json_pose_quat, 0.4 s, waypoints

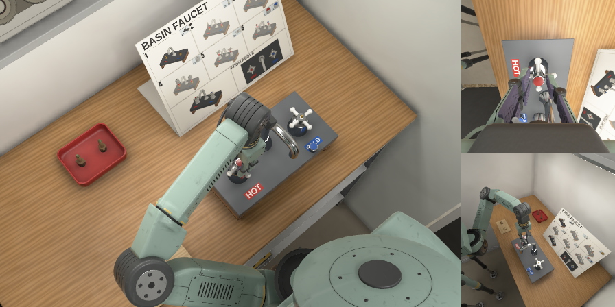R 530 -87 153, 0 0 -100, 100 -2 0, 31. Base. Camera 222 269 1328, 27 -28 -92, -64 -77 5
{"arm": {"position": [0.530, -0.087, 0.153], "rotation": [0.000, 0.714, 0.701, -0.002], "gripper": 0.031}, "base": [0.000, 0.000, 0.000]}

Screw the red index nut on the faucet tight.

{"arm": {"rotation": [0.000, 0.343, 0.939, -0.001]}}
